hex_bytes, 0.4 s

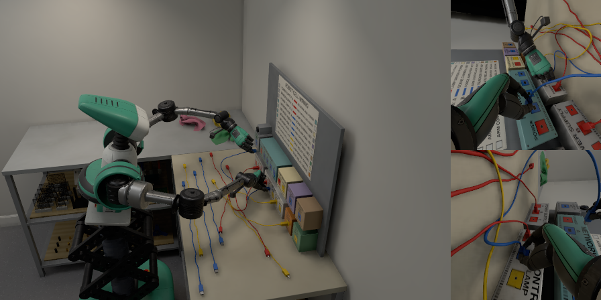R 190 1047 1508, 72 67 17, -19 -4 98, 6, tips 15 32 124, 16 62 125, 6 45 62, -10 43 56, -22 42 51. L 123 891 1611, 70 70 14, -20 0 98, 3, tips 14 -34 124, 15 -60 126, 7 -44 64, -10 -43 57, -22 -41 52. Base. Camera 1091, 0 48 88, 100 1 0

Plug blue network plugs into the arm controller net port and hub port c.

81A68D6548148167EAD2D7FE7987FF80185A8008017E587F8037E785D7F97E882F81169082E800800800FFF800800800800800800800800800800800800800800800800800800
